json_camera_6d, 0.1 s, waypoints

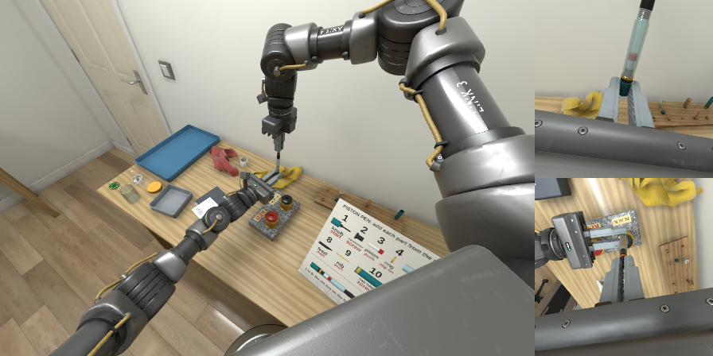R 38 -101 662, 1 67 75, 62 -59 51, 4. L 36 -13 758, 70 -53 48, 71 52 -47, 12. Base. Head -20 48. Camera 749, 0 -67 -74
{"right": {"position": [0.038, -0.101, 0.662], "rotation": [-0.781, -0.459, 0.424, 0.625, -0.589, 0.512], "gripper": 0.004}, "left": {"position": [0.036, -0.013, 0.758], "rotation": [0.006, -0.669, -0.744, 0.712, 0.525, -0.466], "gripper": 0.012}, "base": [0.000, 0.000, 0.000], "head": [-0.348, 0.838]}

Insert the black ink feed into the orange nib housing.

{"right": {"position": [0.038, -0.094, 0.670], "rotation": [-0.781, -0.459, 0.424, 0.625, -0.589, 0.512], "gripper": 0.000}, "left": {"position": [0.036, -0.013, 0.758], "rotation": [-0.001, -0.670, -0.742, 0.707, 0.525, -0.475], "gripper": 0.000}, "base": [0.000, 0.000, 0.000], "head": [-0.340, 0.838]}
